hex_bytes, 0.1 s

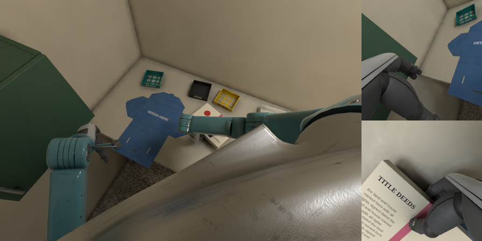R 128 756 386, 66 46 59, -35 89 -31, 22, tips 15 31 124, 21 68 124, 4 68 125. L -270 546 221, 0 100 0, 49 0 -87, 96, tips 15 12 123, 21 -106 124, 4 -106 125. Base. Head -29 60. Camera 798, 0 87 50, 100 0 0

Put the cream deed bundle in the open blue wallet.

7FC8167D3835800802ED07FF8127FA8008008007FD7F27FB800800800800800800000800800800800800800800800800800800800800800
